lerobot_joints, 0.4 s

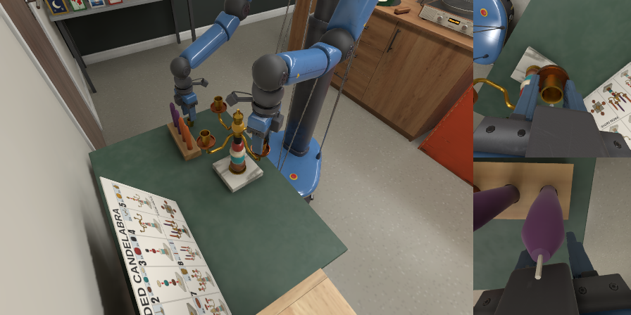R joints -1 18 55 0 -73 5, 516 -207 801, 0 0 -100, -6 -100 0, 43. L joints 3 23 84 0 -107 102, 567 241 1003, 0 0 -100, 96 26 0, 38. Torso joints 826. Base. Camera 950 536 1519, -44 -46 -77, -72 69 0
{"right_j1.pos": -1.2, "right_j2.pos": 17.6, "right_j3.pos": 54.9, "right_j4.pos": 0.0, "right_j5.pos": -72.8, "right_j6.pos": 4.5, "right_grip.pos": 46, "left_j1.pos": 3.0, "left_j2.pos": 22.5, "left_j3.pos": 84.5, "left_j4.pos": 0.1, "left_j5.pos": -107.0, "left_j6.pos": 102.3, "left_grip.pos": 41, "t1.pos": 825.7, "forward.pos": 0.0, "left.pos": 0.0, "turn_left.pos": 0.0}

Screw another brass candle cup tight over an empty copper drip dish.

{"right_j1.pos": -1.2, "right_j2.pos": 17.6, "right_j3.pos": 54.9, "right_j4.pos": 0.0, "right_j5.pos": -72.8, "right_j6.pos": 4.5, "right_grip.pos": 46, "left_j1.pos": 3.0, "left_j2.pos": 22.6, "left_j3.pos": 84.2, "left_j4.pos": 0.1, "left_j5.pos": -106.8, "left_j6.pos": 150.2, "left_grip.pos": 41, "t1.pos": 825.7, "forward.pos": 0.0, "left.pos": 0.0, "turn_left.pos": 0.0}
